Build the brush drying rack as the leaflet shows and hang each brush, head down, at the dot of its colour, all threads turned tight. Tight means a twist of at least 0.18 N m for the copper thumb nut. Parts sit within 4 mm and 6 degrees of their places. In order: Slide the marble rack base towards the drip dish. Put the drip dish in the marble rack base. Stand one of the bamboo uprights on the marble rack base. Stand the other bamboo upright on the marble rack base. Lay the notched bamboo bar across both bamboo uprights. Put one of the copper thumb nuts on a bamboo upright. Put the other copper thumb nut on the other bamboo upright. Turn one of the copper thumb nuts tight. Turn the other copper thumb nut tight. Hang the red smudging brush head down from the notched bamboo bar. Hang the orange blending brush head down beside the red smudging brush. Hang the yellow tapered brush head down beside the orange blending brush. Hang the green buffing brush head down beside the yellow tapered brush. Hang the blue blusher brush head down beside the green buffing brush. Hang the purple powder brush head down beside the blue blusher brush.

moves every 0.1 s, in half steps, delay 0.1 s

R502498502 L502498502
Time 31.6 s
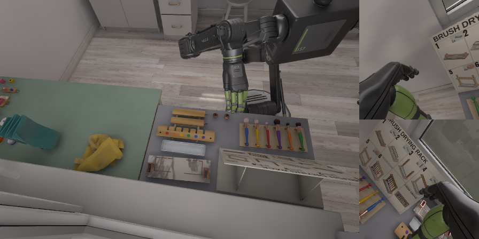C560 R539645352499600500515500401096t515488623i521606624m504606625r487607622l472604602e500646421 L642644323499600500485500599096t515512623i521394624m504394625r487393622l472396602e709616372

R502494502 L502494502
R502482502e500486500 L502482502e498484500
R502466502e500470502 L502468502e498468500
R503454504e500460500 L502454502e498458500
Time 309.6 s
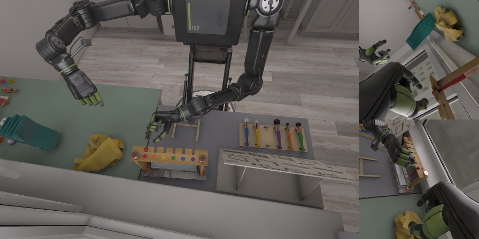C560 R409645357500600499564499423022t515521624i515572625m507544574r490540566l479539560e389616446 L462665323455502411589502455011t515471624i515435626m507456567r490458560l478459554e568679393

L596510518525496492500m500500502r500500502l500500502e559514527
L600514507529496492500m500500502r500500502l500500502e581498500
L604516502531494489500m500501503e584492493
L604516502531494489500e577490498
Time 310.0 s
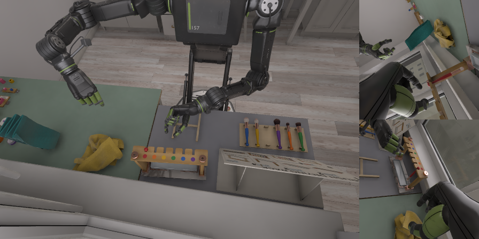C560 R409645357500600499564499423022t515521624i515572625m507544574r490540566l479539560e389616445 L481668328458519411591505458011t515472624i515435625m507456572r490459564l478460557e581683400

L602516503531494489500r500501501l501500501e571488503
L602518503531494489500
L602516503529494492500
L601516499529494492500l500501501
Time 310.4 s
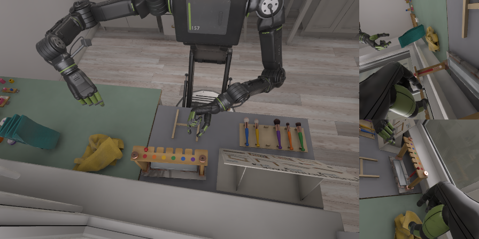C560 R409645357500600499564499423022t515521624i515572625m507544574r490540566l479539560e389616445 L506674329465545418593507464011t515472624i515435625m507457574r490460566l479460558e602678401

L601518497531494489500e569468500
L602518495531494489500e563466501
L600516493531496489500e561462501
L602518491531494489500
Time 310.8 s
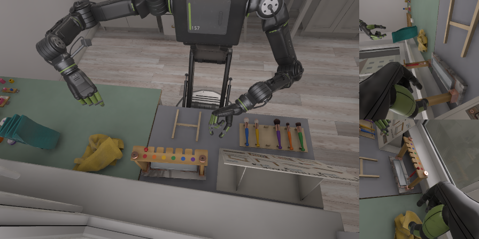C560 R409645357500600499564499423022t515521624i515572625m507544574r490540566l479539560e390616445 L526678329471562427595508469011t515472624i515435625m507457574r490460566l478461559e614673402

L601518489531494489500
L601520489531494489500
L601518489531494489500
L602518491531494489500
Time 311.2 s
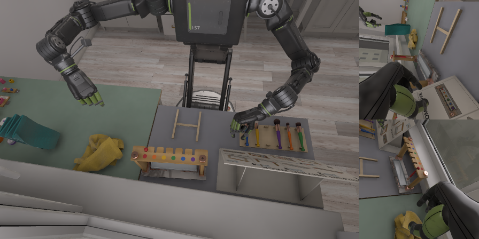C560 R409645357500600499564499423022t515521624i515572625m507544574r490540566l479539560e389616446 L551683327480581445597507476011t515472624i515435625m507457574r490460566l478461559e628661402

L601518489531496489500
L599520489531496489500
L601520489531494489500
L601520489531494489500
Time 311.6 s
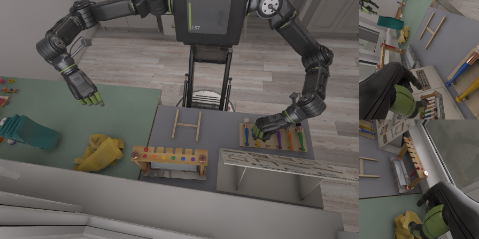C560 R409645357500600499564499423022t515521624i515572625m507544574r490540566l479539560e389616446 L573688325488593465598505480011t515472624i515435625m507457574r490460566l478461559e634654400

L599520489528494488500
L598524491526494488500
L594528492527496490500
L584538493519496493500
